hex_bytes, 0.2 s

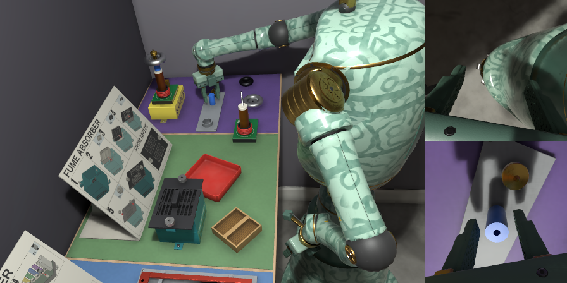R -118 879 1342, 0 100 -1, 92 0 40, 42. L 128 1079 741, -22 91 36, 86 1 52, 71. Base. Camera 1750, -8 64 77, 99 13 0

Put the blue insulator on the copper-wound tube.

8048088108008008009EA8008008008008008005AC800800800
